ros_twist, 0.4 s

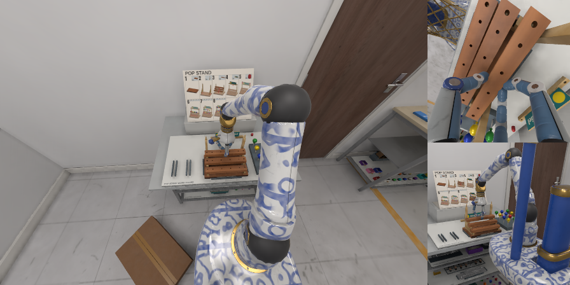R 482 52 109, -10 1 -100, 100 -1 -10, 22, tips 0 -28 146, 7 13 141, -8 13 141. Base. Camera 17 146 738, 64 -4 -77, -7 -100 0

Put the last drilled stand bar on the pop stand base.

twist: {linear: {x: -0.001, y: 0.000, z: 0.007}, angular: {x: 0.00, y: 0.00, z: 0.00}}
gripper: {position: 0.064}
thumb: {thumb_x: 0.000, thumb_y: -0.075, thumb_z: 0.017}
index: {index_x: 0.083, index_y: 0.046, index_z: 0.024}
middle: {middle_x: -0.080, middle_y: 0.043, middle_z: 0.023}
cmd_vel: {linear: {x: 0.000, y: 0.000}, angular: {z: 0.000}}
